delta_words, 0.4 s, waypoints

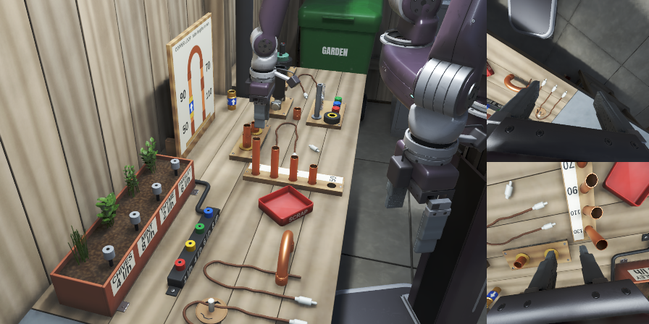R 53 587 1114, 0 100 1, -27 1 -96, 40. L 258 456 529, 0 100 0, 14 0 -99, 94. Base. Camera 744, 0 55 84, 100 0 0

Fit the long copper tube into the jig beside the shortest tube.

R right 32 down 3 near 65 tipaway 0 L right 0 B500500500
